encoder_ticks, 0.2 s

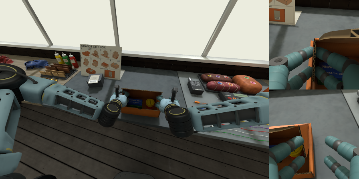R joints 109 43 -116 142 -147 87 25, 465 -124 155, 83 -5 -55, -10 -99 -5, 32, tips 19 -24 131, 19 24 131, -19 24 131, -19 -23 131. L joints 109 40 -125 135 -162 80 26, 504 118 138, 90 -2 -44, -1 -100 2, 0, tips 19 7 129, 19 -6 130, -19 -7 130, -19 6 131. Torso joints 679. Base. Head 6 43. Camera 135 10 535, 73 7 -68, 10 -99 0
3288,2533,725,3658,375,3040,2329,32,19,-24,131,19,24,131,-19,24,131,-19,-23,131,3283,2499,623,3589,205,2961,2342,0,19,7,129,19,-6,130,-19,-7,130,-19,6,131,679,0,0,2048,2113,2536

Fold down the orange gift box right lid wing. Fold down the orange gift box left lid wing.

3336,2679,831,3654,658,2979,2268,33,19,-24,131,19,25,131,-19,25,131,-19,-25,131,3285,2496,625,3583,223,2953,2332,0,18,-9,121,19,23,112,-19,22,110,-19,-22,112,679,0,0,2048,2113,2537
